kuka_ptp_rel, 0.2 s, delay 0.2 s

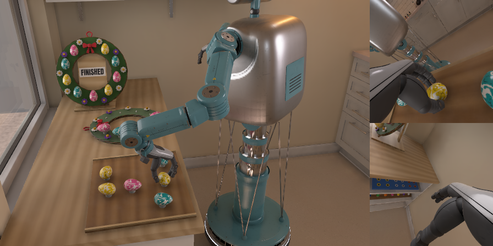R joints 30 17 -14 133 13 -115 24, 442 -203 202, 0 0 -100, 100 0 0, 96, tips 15 -12 123, 21 106 124, 4 106 125. L joints -52 50 53 75 92 -106 -150, 41 598 45, 0 0 -100, 25 97 0, 43, tips 15 -18 125, 24 -77 126, 7 -74 126. Torso joints 333. Base. Camera -621 1267 719, 58 -69 -44, -77 -64 -1

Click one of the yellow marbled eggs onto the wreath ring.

L: GRIP(36.1)
L: SET_thumb({thumb_x 0.1, thumb_y 4.0, thumb_z 0.1})
L: SET_index({index_x 0.0, index_y 3.6, index_z 0.0})
L: SET_middle({middle_x 0.0, middle_y -3.2, middle_z -0.2})
